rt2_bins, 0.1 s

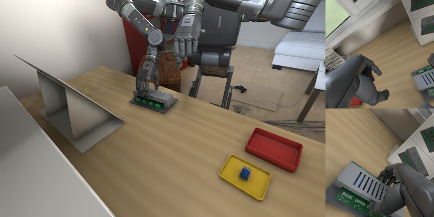R 525 -157 54, 0 0 -100, 99 -14 0, 58, tips 15 11 125, 21 84 126, 4 83 125, -12 84 122, -27 85 110. L 538 -4 220, 0 0 -100, -100 0 0, 24, tips 15 -19 124, 15 -73 125, 6 -43 75, -10 -40 66, -22 -39 60. Camera 1060 177 430, -70 -38 -60, -41 91 -8

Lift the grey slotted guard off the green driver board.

0 128 128 128 128 128 128 113 128 121 129 128 131 128 128 128 128 128 128 128 128 128 128 128 128 128 128 128 128 192 128 128 128 128 128 128 128 128 128 128 128 128 128 128 128
